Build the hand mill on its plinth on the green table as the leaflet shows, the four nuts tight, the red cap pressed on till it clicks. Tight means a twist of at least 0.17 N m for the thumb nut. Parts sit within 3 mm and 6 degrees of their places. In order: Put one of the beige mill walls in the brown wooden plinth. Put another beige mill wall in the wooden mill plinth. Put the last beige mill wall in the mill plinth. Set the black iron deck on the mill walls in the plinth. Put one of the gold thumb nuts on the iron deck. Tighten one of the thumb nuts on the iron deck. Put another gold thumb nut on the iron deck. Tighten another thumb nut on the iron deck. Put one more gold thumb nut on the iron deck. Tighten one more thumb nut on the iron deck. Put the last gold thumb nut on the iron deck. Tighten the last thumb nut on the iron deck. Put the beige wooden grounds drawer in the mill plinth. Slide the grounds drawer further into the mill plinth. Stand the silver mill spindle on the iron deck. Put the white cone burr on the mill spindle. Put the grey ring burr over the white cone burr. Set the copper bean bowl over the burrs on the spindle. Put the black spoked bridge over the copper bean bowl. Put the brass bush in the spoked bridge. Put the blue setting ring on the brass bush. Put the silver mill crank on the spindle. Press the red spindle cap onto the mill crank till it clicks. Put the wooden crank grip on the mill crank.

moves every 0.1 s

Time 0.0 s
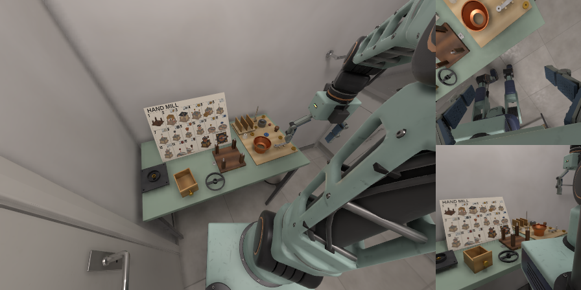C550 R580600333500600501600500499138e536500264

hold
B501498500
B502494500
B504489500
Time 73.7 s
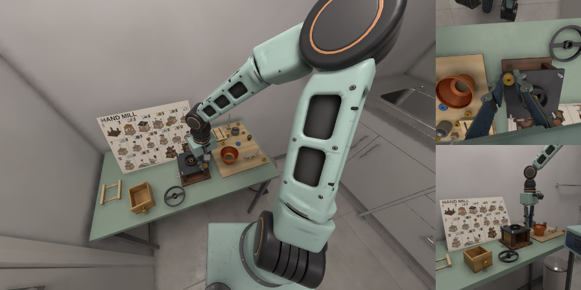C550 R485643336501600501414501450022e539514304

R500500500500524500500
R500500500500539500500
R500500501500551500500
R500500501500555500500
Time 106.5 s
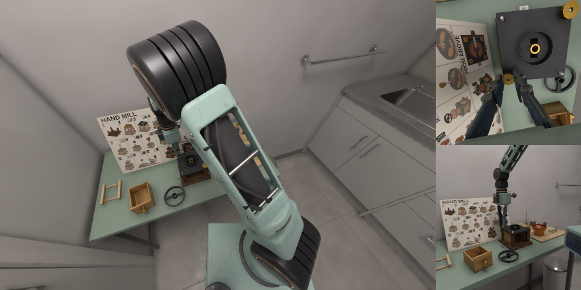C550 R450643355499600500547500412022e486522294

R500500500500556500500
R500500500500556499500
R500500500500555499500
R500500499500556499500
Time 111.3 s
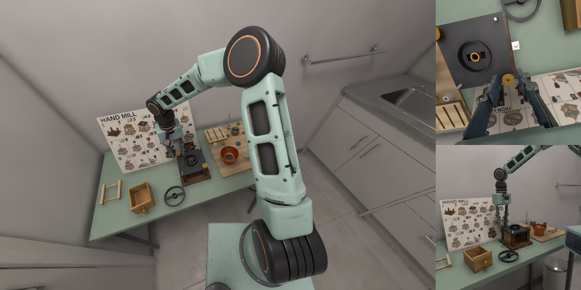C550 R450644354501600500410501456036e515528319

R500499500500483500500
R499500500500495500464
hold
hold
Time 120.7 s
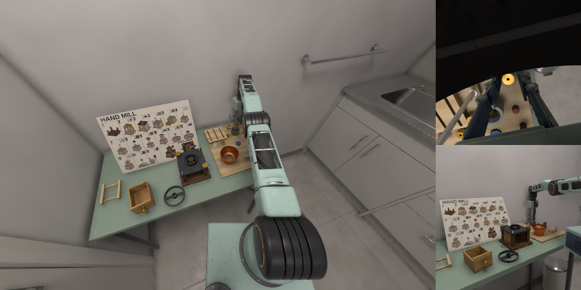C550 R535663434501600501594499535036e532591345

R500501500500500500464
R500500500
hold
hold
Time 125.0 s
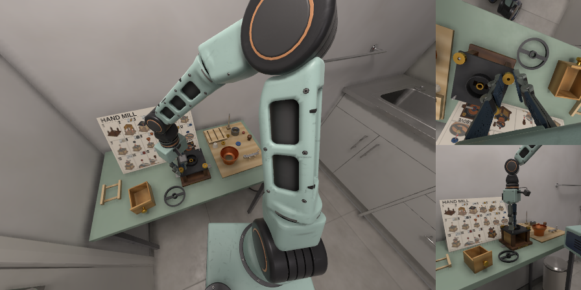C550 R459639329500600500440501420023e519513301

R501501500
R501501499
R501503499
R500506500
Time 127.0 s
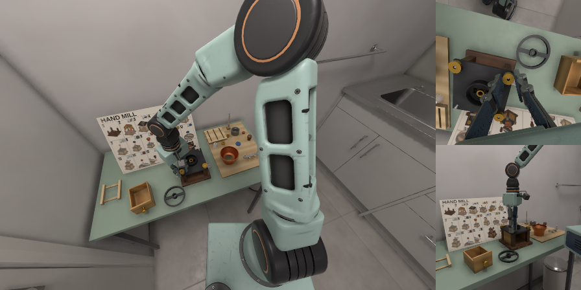C550 R459643329500600501427501432023e517513302

R499501500500550500500
R499501500500555500500
R499501500500556500500
R499501500500557500500
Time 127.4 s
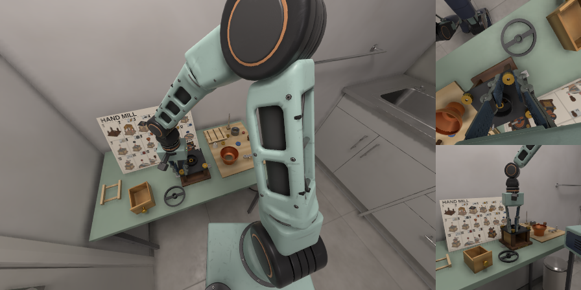C550 R459642329500600501400500503023e512512297

R498501500500556500500
R498501500500556500500
R498501501500556500500
R498501501500555500500
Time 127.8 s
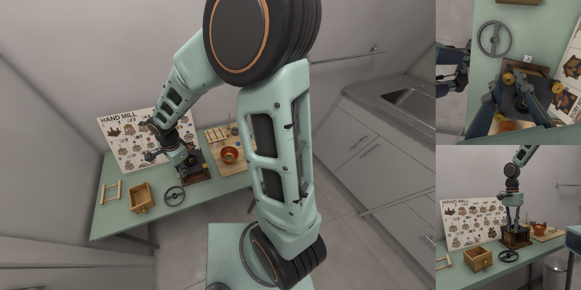C550 R458642329500600500435500576023e508511293

R499501501500556501500
R499500501500556501500
R499500501500556500500
R499500501501556500500
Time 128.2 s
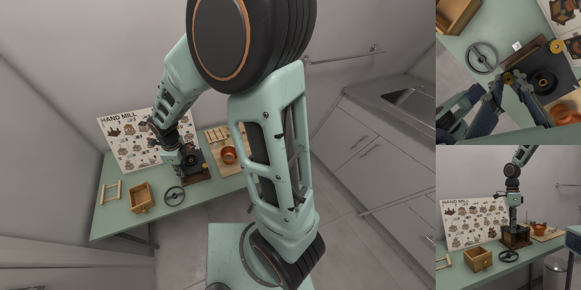C550 R458642329500600500504500600023e504510289

R499500501501556500500
R499500502500556500500
R499500502500556500500
R500500501501556500500
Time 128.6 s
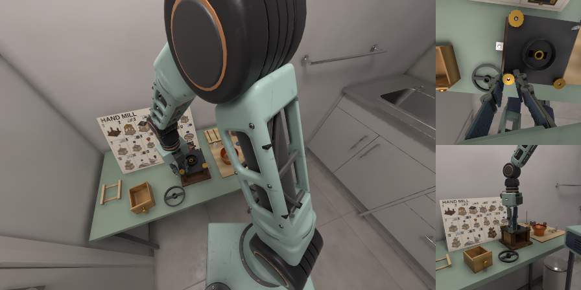C550 R458642329500600500583500556023e500510286

R500500501501556501500
R500500501501556501500
R500500501500556500500e488501489
R500500501500556500500
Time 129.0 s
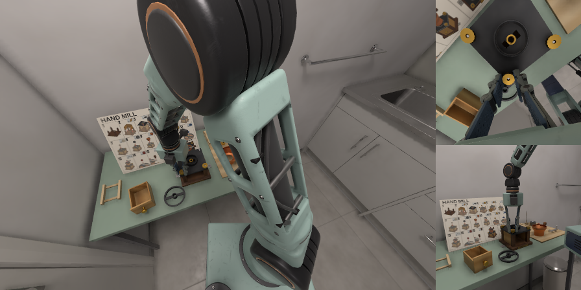C550 R458642329500600500599500486023e496510281

R500500501501556500500
R500500501501556500500
R500500501500556500500
R500500500500557500500
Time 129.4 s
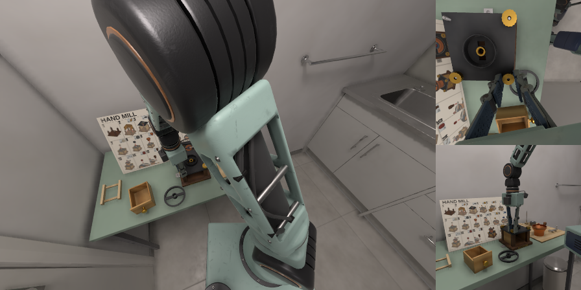C550 R459642329500600500547500412023e492511277

R500500500501556500500
R500500500501555500500
R500500500500556500500
R500500500500557500500
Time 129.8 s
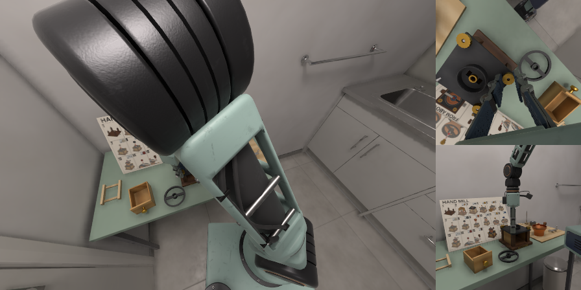C550 R459642329499600500476500403023e488512273

R500500500500554500500
R500500500500544500500e486506487
R500500500500532500500e484508485
R500500500501517500500
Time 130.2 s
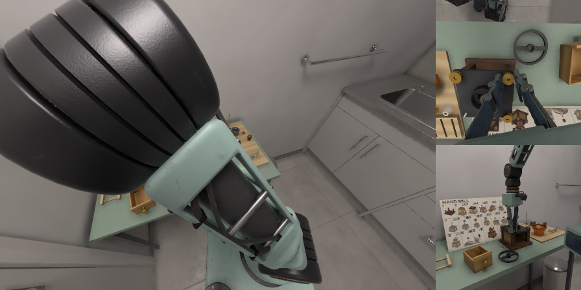C550 R459642329499600500415499447023e482515267

hold
hold
hold
R500500500499500499512
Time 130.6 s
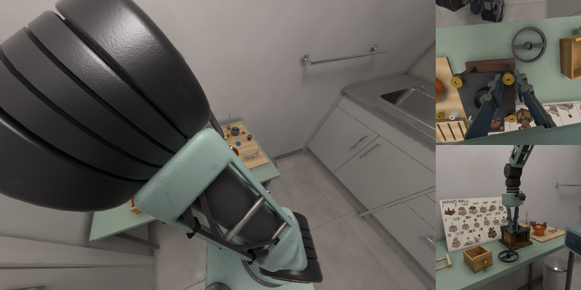C550 R458642329499600500412499452023e481515266

hold
R500500500500500500500
hold
R500500500500493500500
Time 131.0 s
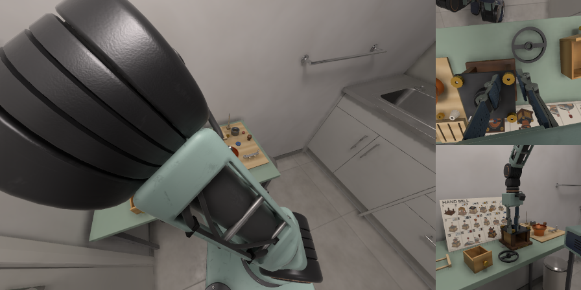C550 R458642329499600500413499451035e481515267

R500500500500482500500
R500500500500469500500
R501500500500456500500
R500500501500447500500
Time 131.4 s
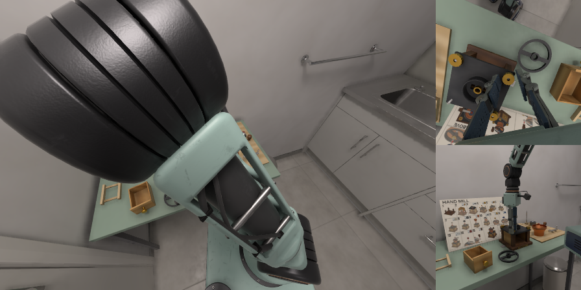C550 R459642329499600500450500414035e484514270

R500500501500444500500
R500500501500444500500
R500500500500444500500
R500500500500444500500
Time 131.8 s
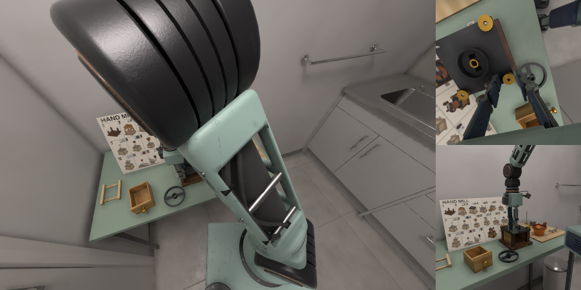C550 R459642329500600500531500405035e490512275

R500500501500444500500
R500500501500445500500
R500500501499445500500
R500500500499445500500
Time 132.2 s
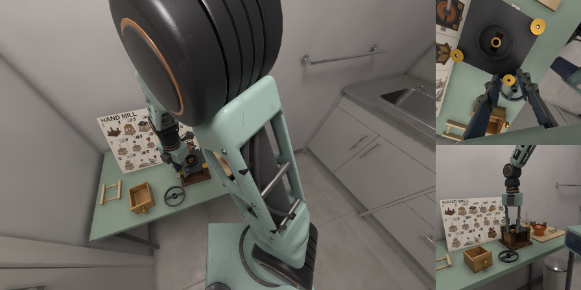C550 R459642329500600500587500450035e494511279

R499500500500444500500
R499500500500444500500e506499506
R499500500500444500500
R499500500500445500500
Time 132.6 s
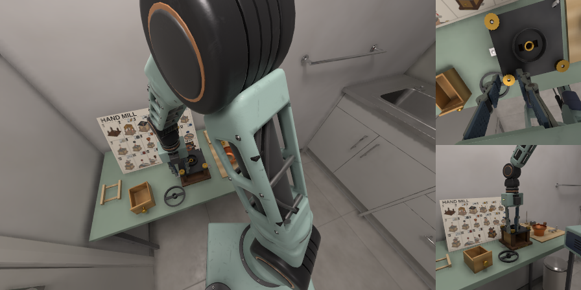C550 R458643329500600501591500541035e498510283

R500500500500445500500
R500500500500445500500
R500500499500444500500
R500500499500444500500
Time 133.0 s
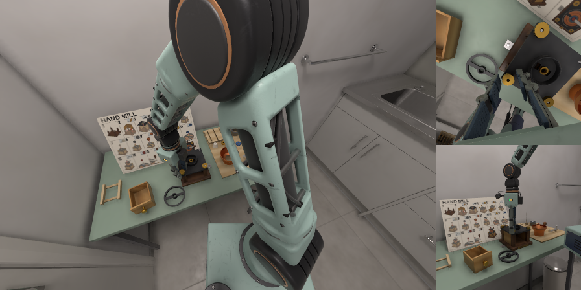C550 R458643329500600501531499595035e502510286

R499500499500444500500
R500500500500444499500
R500500500500445499500
R500500499499445500500
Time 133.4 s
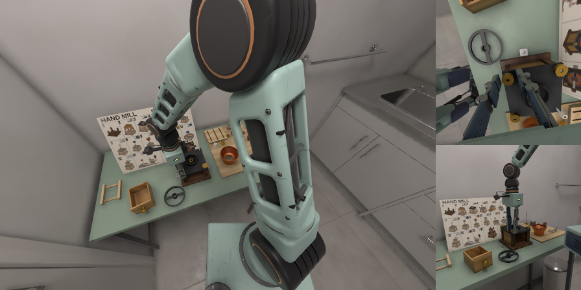C550 R458643329500600501450499587035e506510291

R500500499499445500500e507501508
R501500500500445500500
R500501500500444500500
R501501500500444500500
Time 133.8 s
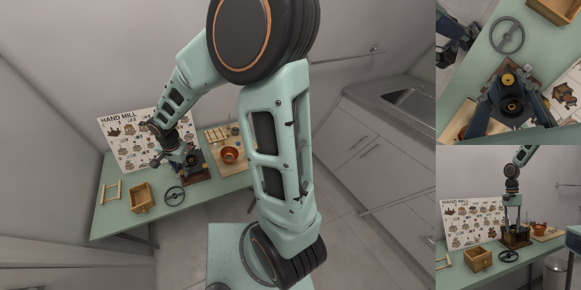C550 R458643329501600500402500521035e509511295

R501500500500444500500
R501500499500444500500
R500500500500444500500
R500500500499451500500
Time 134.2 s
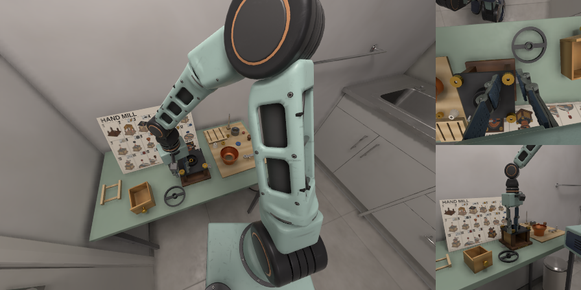C550 R459643329501600501418501442035e514513299

R500500500500462500500e506503507
R500500500500476500500
R500500500500489500500
R500500501500497500464
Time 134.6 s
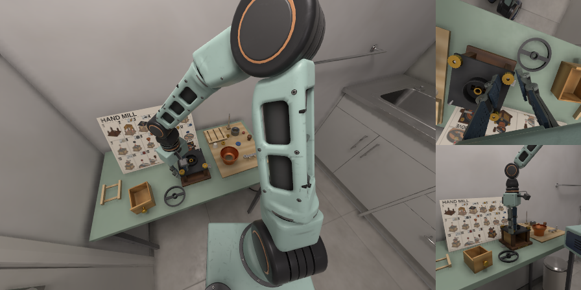C550 R459643329501600501440501420035e516514302

hold
R500500500
hold
hold
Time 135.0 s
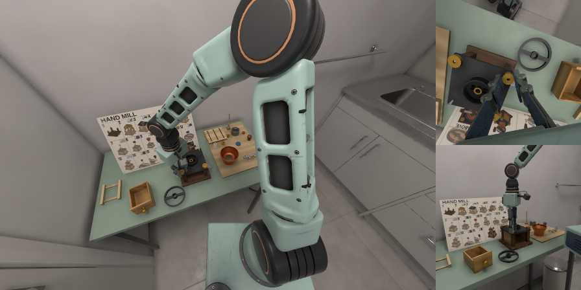C550 R459643329501600501439501421022e516514302

hold
R500500500500507500500
R500500500500518500500
R500500500500531500500
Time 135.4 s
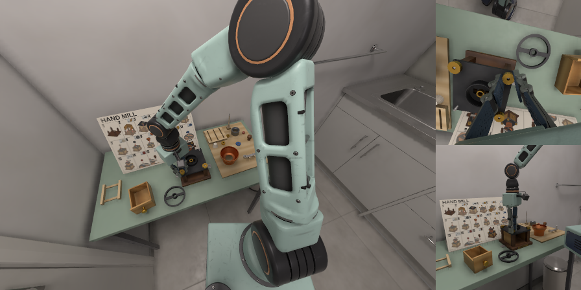C550 R459643329501600500426501433022e515513301

R500500499500545500500
R500500499500553500500
R499500499500556500500
R499500499500555500500
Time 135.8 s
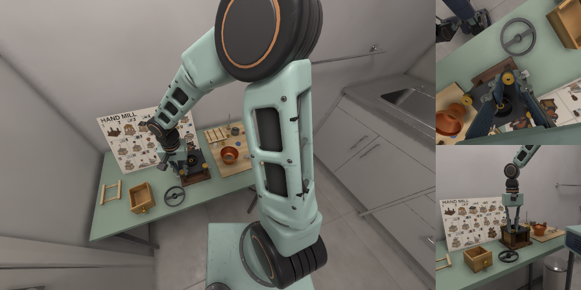C550 R459643329501600500400501505022e511512297

R499500499500556500500
R499500500500555500500
R498500500500555500500
R498500500500556500500
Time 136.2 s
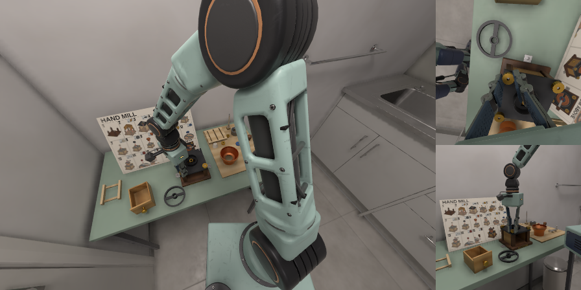C550 R459643329500600500437500577022e507511293

R498500500501556500500
R498500500501556500500
R498500501500555500500
R498500501501555500500
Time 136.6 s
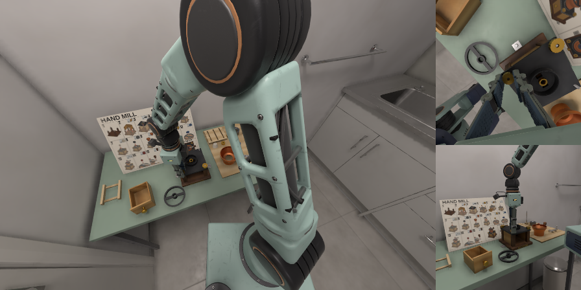C550 R458643329500600500515500599022e503510289

R498500501501556500500e489500488
R498500502501556501500
R498500502501555500500
R499500502501556500500
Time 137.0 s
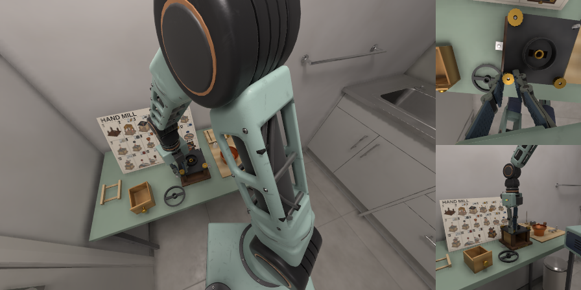C550 R458643329500600500583500555022e499510285

R499500502501556500500
R499500502501556500500
R500500502501556500500
R500500502501555500500
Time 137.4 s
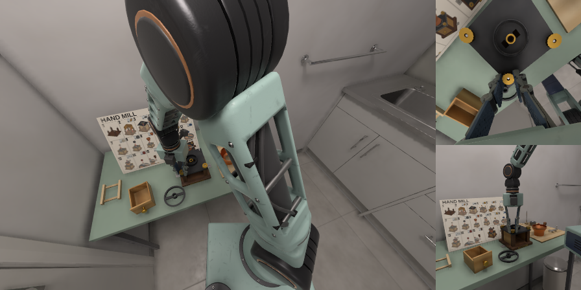C550 R458643329500600500599500486022e496510281

R500500502501556500500
R500500502501556500500
R501500501501556500500
R501500501501557499500e486503487
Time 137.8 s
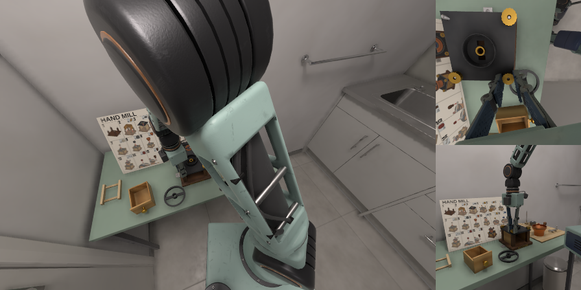C550 R458643329499600500547500412022e492511277

R501500501500557499500
R501500500500556499500
R501500500500555500500
R501500500500556500500
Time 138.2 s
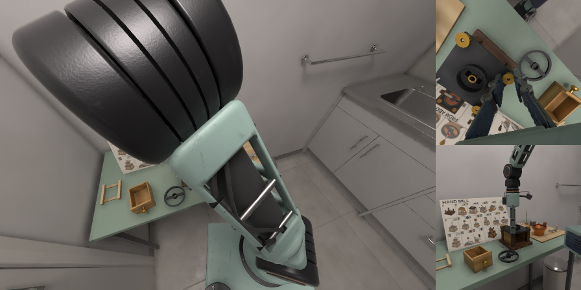C550 R458643329499600500476500403022e487513272

R500500500500556499500
R500500499500549499500
R500500499500538499500e487507487
R500500499500525499500
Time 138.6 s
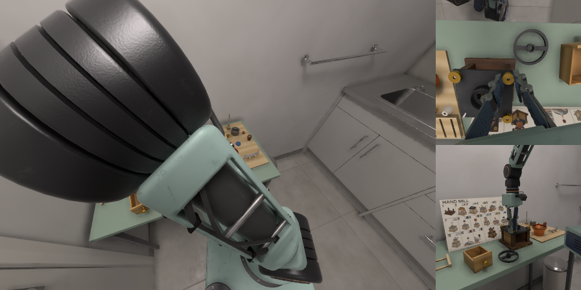C550 R458643329499600500418499443022e481515267

R500500499500511500500e493504493
hold
hold
R500500499500500500514
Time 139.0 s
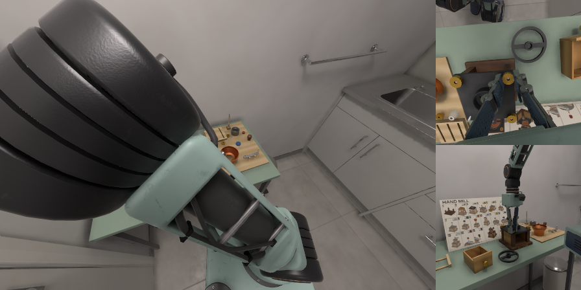C550 R458643329499600500412499452022e479516266

hold
hold
hold
R500500500500498500500
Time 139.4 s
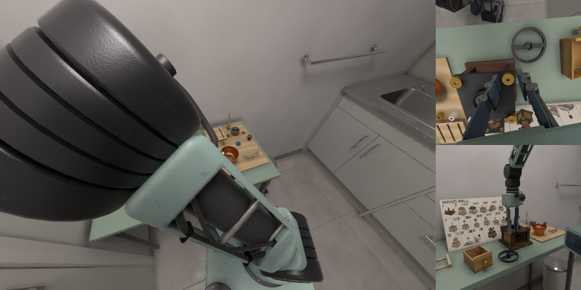C550 R458643329499600500413499452036e479516266

R500500500500488500500
R500500501500475500500
R501500501500461500500
R500500501500450500500
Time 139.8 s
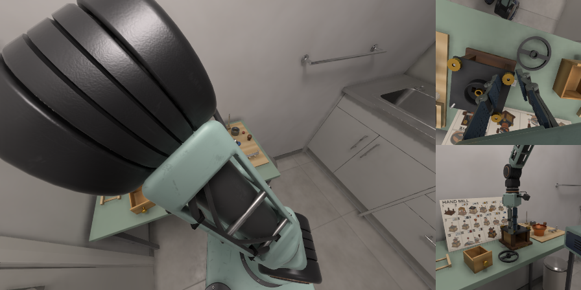C550 R458643329499600500442499418036e482515268

R500499500500445500500
R500499500500445500500
R501500501500445500500
R500500501500444500500
